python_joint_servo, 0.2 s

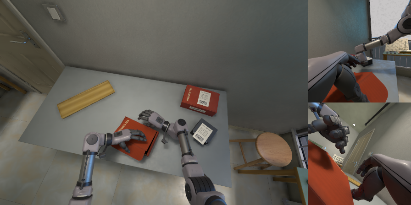R joints 15 -9 59 91 -60 -100, 502 72 106, 27 76 -59, 38 48 79, 46, tips 17 14 125, 23 74 125, 5 74 125, -13 75 122, -34 75 110. L joints -6 9 105 76 -85 -44, 346 96 152, -28 -60 -75, -55 74 -38, 96, tips 9 11 123, 26 -105 125, 5 -106 126, -16 -106 122, -39 -99 105. Torso joints 592. Base. Head 0 63. Camera 223 0 905, 45 0 -89, 0 -100 0
right.servo_j([0.254, -0.154, 1.025, 1.584, -1.049, -1.740])
right.gripper.move(0.046)
right.move_thumb(0.017, 0.014, 0.125)
right.move_index(0.023, 0.074, 0.125)
right.move_middle(0.005, 0.074, 0.125)
right.move_ring(-0.013, 0.075, 0.122)
right.move_little(-0.034, 0.075, 0.110)
left.servo_j([-0.106, 0.159, 1.826, 1.329, -1.477, -0.763])
left.gripper.move(0.096)
left.move_thumb(0.009, 0.011, 0.123)
left.move_index(0.026, -0.105, 0.125)
left.move_middle(0.005, -0.106, 0.126)
left.move_ring(-0.016, -0.106, 0.122)
left.move_little(-0.039, -0.099, 0.105)
torso.move(0.592)
base.move(0.000, 0.000, 0.000)
head.move(-0.001, 1.101)

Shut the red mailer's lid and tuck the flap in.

right.servo_j([0.254, -0.154, 1.024, 1.586, -1.048, -1.741])
right.gripper.move(0.043)
right.move_thumb(0.016, 0.016, 0.125)
right.move_middle(0.005, 0.075, 0.125)
right.move_ring(-0.014, 0.074, 0.122)
left.servo_j([-0.152, 0.193, 1.824, 1.395, -1.439, -0.851])
left.move_thumb(0.014, 0.013, 0.123)
left.move_middle(0.005, -0.107, 0.125)
left.move_little(-0.040, -0.102, 0.103)
